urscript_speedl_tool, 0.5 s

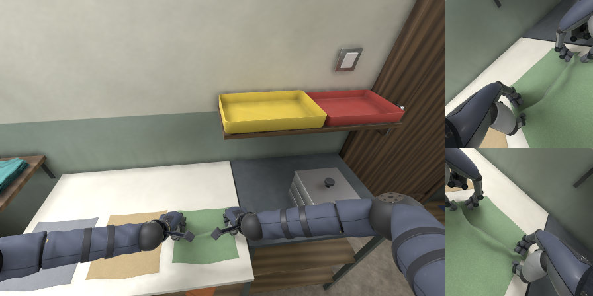R 30 707 373, -7 100 -1, -28 -1 96, 17, tips 16 36 121, 23 68 124, 6 67 123, -10 40 61, -21 40 55. L -156 707 356, 7 100 1, -10 1 -99, 19, tips 16 -34 122, 23 -68 124, 6 -68 123, -10 -40 62, -21 -40 56. Base. Head 0 40. Camera 721, 0 64 77, 100 0 0

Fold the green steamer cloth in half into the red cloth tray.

speedl(in_tool([0.000, 0.000, 0.000, 0.00, 0.00, 0.00]), a=5) # right
rq_move(132) # right
set_thumb([-0.002, -0.035, 0.005]) # right
set_index([0.002, 0.014, 0.004]) # right
set_middle([0.001, 0.025, 0.008]) # right
set_ring([0.000, -0.001, 0.010]) # right
set_little([-0.002, -0.003, 0.009]) # right
speedl(in_tool([0.000, 0.000, -0.001, 0.00, 0.00, 0.00]), a=5) # left
rq_move(154) # left
set_thumb([-0.002, 0.024, 0.005]) # left
set_index([0.002, -0.013, 0.002]) # left
set_middle([0.000, -0.014, 0.006]) # left
set_ring([0.000, 0.000, 0.007]) # left
set_little([-0.002, -0.001, 0.007]) # left
set_base([0.000, 0.000, 0.000])
set_head([0.00, 0.00])
